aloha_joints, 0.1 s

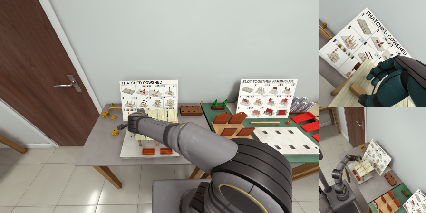R joints -46 -2 1 120 -60 40 89, 419 249 198, 23 3 -97, 97 -2 23, 27, tips 12 19 104, 20 60 105, 5 59 105. Torso joints 485. Base. Camera 22 158 663, 74 -2 -68, -2 -100 0
[-0.810, -0.042, 0.016, 2.090, -1.042, 0.699, 1.551, 0.34, 0.012, 0.019, 0.104, 0.020, 0.060, 0.105, 0.005, 0.059, 0.105, 0.485, 0.000, 0.000, 0.000]

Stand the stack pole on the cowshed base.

[-0.741, -0.101, -0.079, 2.057, -0.884, 0.651, 1.293, 0.34, 0.012, 0.020, 0.104, 0.020, 0.060, 0.105, 0.005, 0.058, 0.105, 0.485, 0.000, 0.000, 0.000]
